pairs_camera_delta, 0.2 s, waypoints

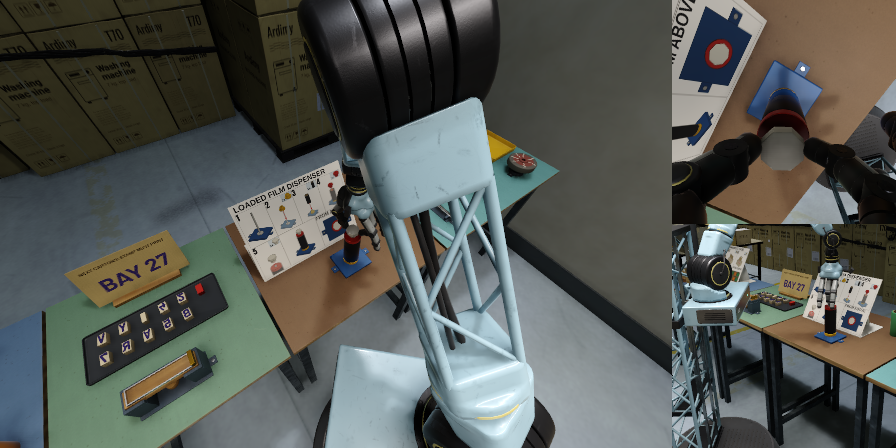R 59 11 889, 0 61 79, 88 38 -29, 36, tips 0 -32 176, 30 95 176, 0 28 178, -30 95 176. Camera 1710, 0 -62 -79

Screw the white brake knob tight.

position x=+1 y=+2 z=-1 rotation rx=-0.5 ry=+13.9 rz=+17.7 grip=-15 thumb thumb_x=+0 thumb_y=+12 thumb_z=-3 index index_x=+0 index_y=+0 index_z=+0 middle middle_x=+0 middle_y=-16 middle_z=-5 ring ring_x=+0 ring_y=+0 ring_z=+0
